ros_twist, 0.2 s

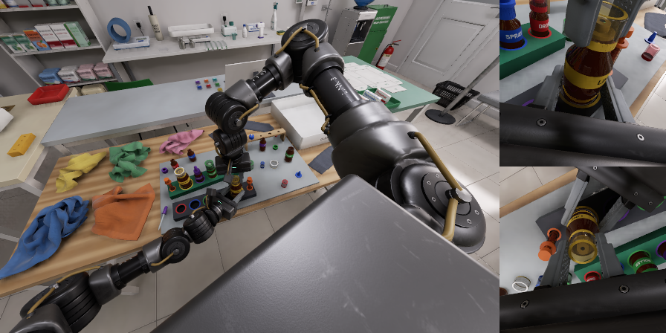R 428 -208 120, 1 -1 -100, 45 89 0, 33. L 427 -205 51, 37 -88 -30, -92 -39 0, 46. Base. Head -36 51. Camera 111 -45 636, 51 -37 -78, -59 -81 0

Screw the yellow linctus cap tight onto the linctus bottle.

right_twist: {linear: {x: 0.008, y: 0.005, z: 0.000}, angular: {x: 0.00, y: 0.00, z: 0.00}}
right_gripper: {position: 0.023}
left_twist: {linear: {x: 0.000, y: 0.000, z: 0.000}, angular: {x: 0.00, y: 0.00, z: 0.00}}
left_gripper: {position: 0.035}
cmd_vel: {linear: {x: 0.000, y: 0.000}, angular: {z: 0.00}}
head: {pan: 0.00, tilt: 0.00}
